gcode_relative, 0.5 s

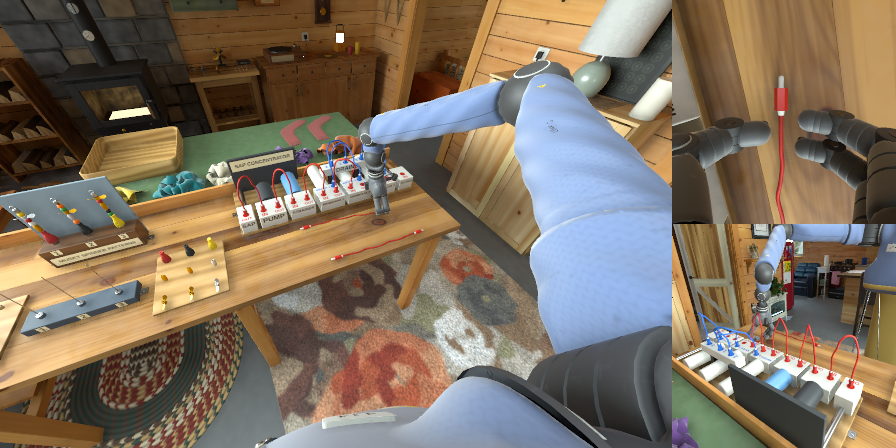R 847 -420 36, -1 -20 -98, -99 12 -1, 24, tips 0 -24 158, 15 22 160, -15 22 160. Base. Head -16 46. Camera 122 -15 760, 67 -19 -72, -28 -96 0

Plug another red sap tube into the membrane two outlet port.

G91 G1 X2.1 Y-12.6 Z-31.7 A0.0 B0.0 C0.0 S14.6
M100 (thumb) 0.0 5.3 0.1
M100 (index) 0.0 -4.7 -0.2
M100 (middle) 0.0 -5.1 -0.1
